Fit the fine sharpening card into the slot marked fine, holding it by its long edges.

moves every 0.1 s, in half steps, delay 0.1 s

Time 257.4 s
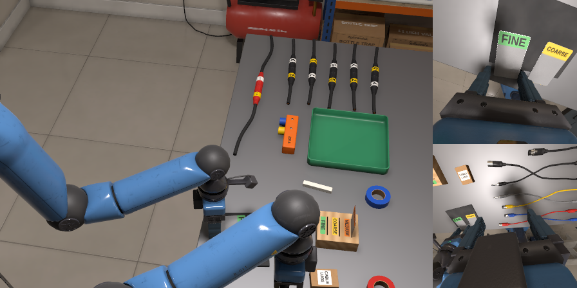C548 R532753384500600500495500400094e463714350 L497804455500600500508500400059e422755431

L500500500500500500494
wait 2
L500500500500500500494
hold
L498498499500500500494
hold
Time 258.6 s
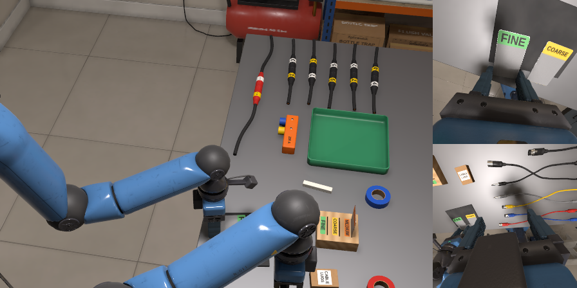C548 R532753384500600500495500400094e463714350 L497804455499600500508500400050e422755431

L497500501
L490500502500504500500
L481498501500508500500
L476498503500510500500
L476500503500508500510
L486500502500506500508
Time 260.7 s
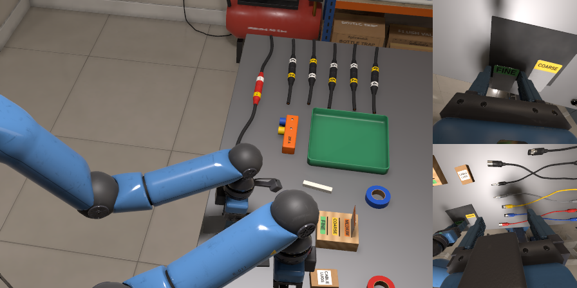C548 R532753384500600500495500400094e463714350 L506803455486599500501500400058e438749434

hold
L500502500501500498494
hold
L500502500500500500494
hold
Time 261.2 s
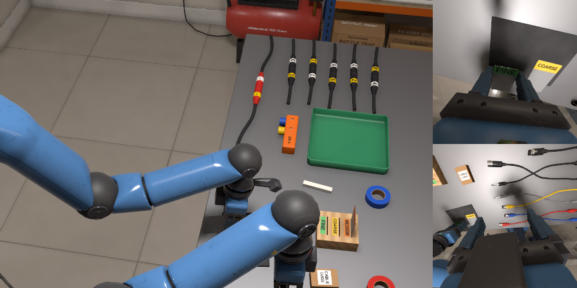C548 R532753384500600500495500400094e463714350 L506803455486599500501500400050e437749434

L500500500
L502490501500500496500
L506476501499502488494
L513462498499502481500
L518454496500502475500
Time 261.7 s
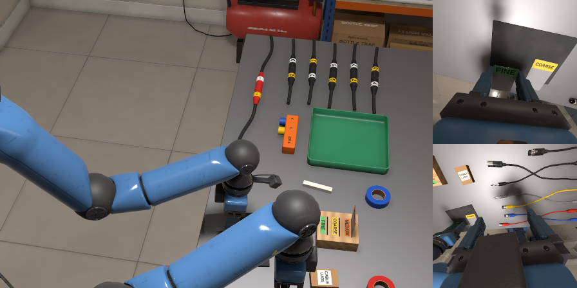C548 R532753384500600500495500400094e463714350 L508798455494600499500499400050e435750434

L526452498498502470500
L536452496498502465500
L542456497498502465500
L547460497498502465500
L549464497497502462500
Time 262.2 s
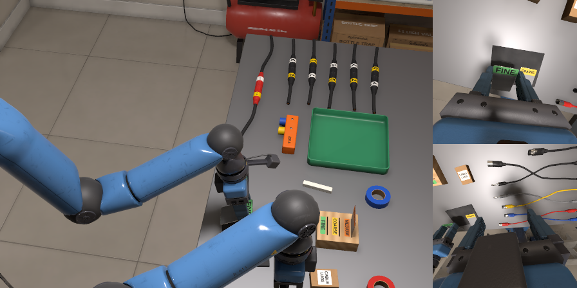C548 R532753384500600500495500400094e463714350 L517787454523597498498499400050e431752433

L550468495497502462500
L552472496499502463500
L554478497499502463500
L556482496499504463500
L559486495498504465500
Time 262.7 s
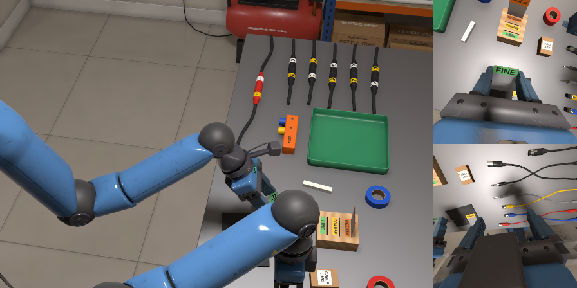C548 R532753384500600500495500400094e463714350 L532779453555583495495498400050e427754433

L562488494496502464500
L564490495497502462500
L565492496499502463500
L566496494499502463500
L565500493497504462500
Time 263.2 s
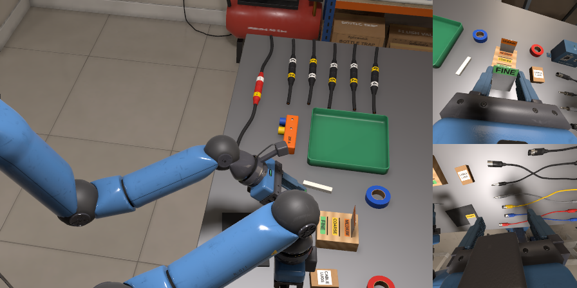C548 R532753384500600500495500400094e463714350 L550776452580560492492498400050e427754433

L560504493497504462500
L548506494498502465500
L536506496500502470500
L522506496500502478500
L512506499499500484500
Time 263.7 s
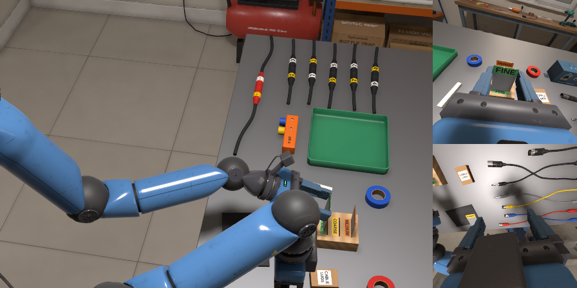C548 R532753384500600500495500400094e463714350 L564778450595530489488500401050e432752434

L504504500
L500500500499500497500
hold
hold
hold
L499502497
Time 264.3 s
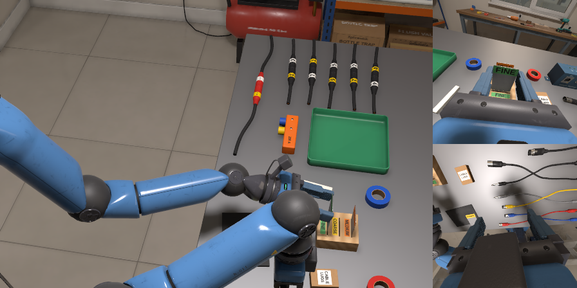C548 R532753384500600500495500400094e463714350 L565778451596527489489500401050e433751434

L497504496499500497500
L496506498
L498508499
L498508499
L500508500
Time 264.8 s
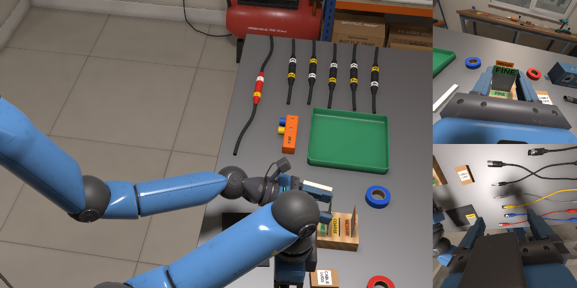C548 R532753384500600500495500400094e463714350 L564780450596525489489500401050e432752434

L500510500
L498512499
L498510499
L500510500
L499510502
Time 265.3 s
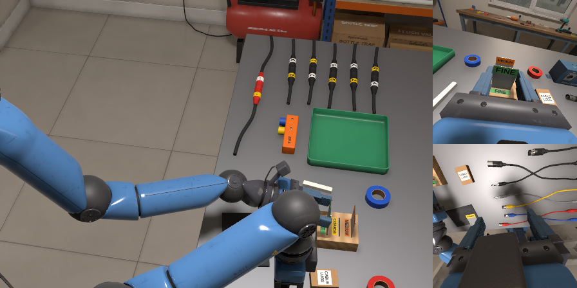C548 R532753384500600500495500400094e463714350 L564783450596525489489500401050e433751434

L497508501
L498508499
L500510500
L500510500
L498508499
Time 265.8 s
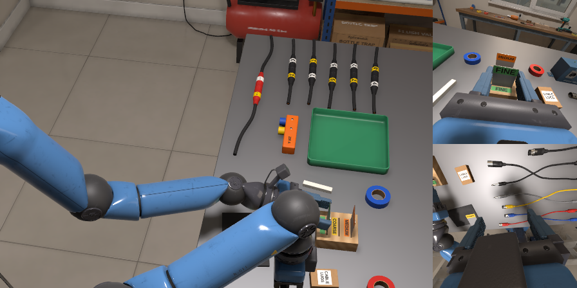C548 R532753384500600500495500400094e463714350 L564786450596526489489500401050e434751434

L500504500
hold
hold
hold
L500502500500500500516
hold
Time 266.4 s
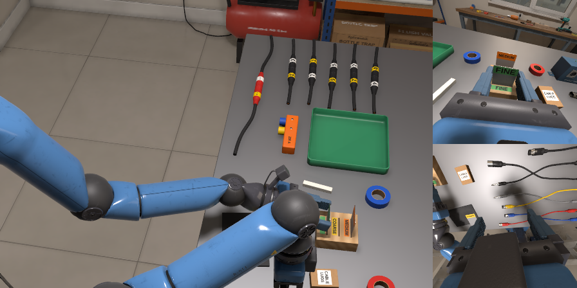C548 R532753384500600500495500400094e463714350 L564787450596525489489500401050e434751434

hold
hold
hold
hold
L491494500
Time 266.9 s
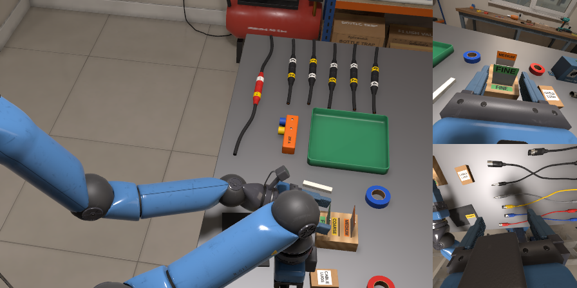C548 R532753384500600500495500400094e463714350 L564787450596525489489500401066e434751434

L478488502
L467472503
L458444503
L457424505
L466414505
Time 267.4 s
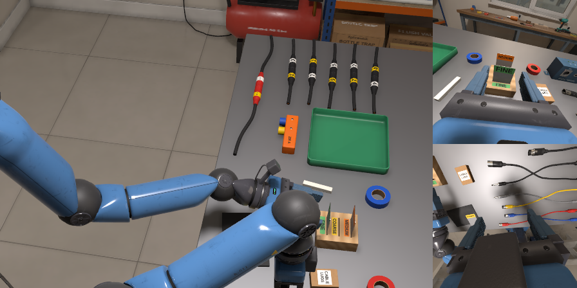C548 R532753384500600500495500400094e463714350 L556778451596526489489500401066e423755432

L476424503
L486446502
L493470501
L497488501
hold
